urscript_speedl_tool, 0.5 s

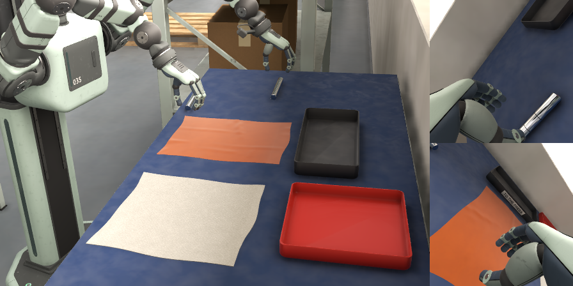R -90 528 1345, 1 100 0, 92 -1 -40, 42, tips 13 12 104, 18 67 105, 3 67 105, -10 67 102. L 168 528 1606, -1 100 0, -97 -1 25, 48, tips 13 -9 104, 18 -70 105, 4 -70 105, -10 -70 102. Base. Camera 606, -2 43 90, 100 4 0

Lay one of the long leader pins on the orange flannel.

speedl(in_tool([-0.001, 0.000, -0.001, 0.00, 0.00, 0.00]), a=5) # right
rq_move(122) # right
set_thumb([0.000, 0.000, 0.000]) # right
set_index([0.000, 0.000, 0.000]) # right
set_middle([0.000, 0.000, 0.000]) # right
set_ring([0.000, 0.000, 0.000]) # right
speedl(in_tool([-0.004, -0.001, 0.027, 0.00, 0.00, -0.01]), a=5) # left
rq_move(103) # left
set_thumb([0.000, 0.000, 0.000]) # left
set_index([0.000, 0.000, 0.000]) # left
set_middle([0.000, 0.000, 0.000]) # left
set_ring([0.000, 0.000, 0.000]) # left
set_base([0.000, 0.000, 0.000])
